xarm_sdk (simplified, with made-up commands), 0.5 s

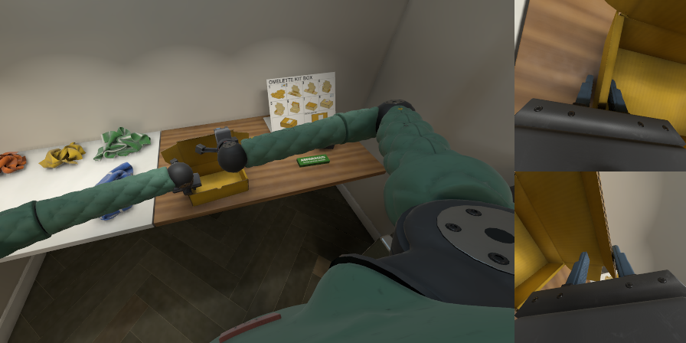R 738 -207 256, 94 -13 -32, 32 -4 95, 43. L 754 -41 26, 45 -7 -89, -14 -99 0, 26. Camera 136 -41 717, 60 -33 -73, -48 -88 0
right.set_servo_cartesian([737.7, -206.8, 256.1, 108.7, 0.4, 82.5])
right.set_gripper_position(333)
left.set_servo_cartesian([753.7, -40.7, 26.4, 179.8, -27.1, -8.3])
left.set_gripper_position(202)

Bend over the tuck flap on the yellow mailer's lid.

right.set_servo_cartesian([697.5, -305.5, 238.3, 137.0, -1.2, 81.1])
right.set_gripper_position(411)
left.set_servo_cartesian([745.9, -39.7, 38.4, 179.7, -27.6, -8.2])
left.set_gripper_position(225)
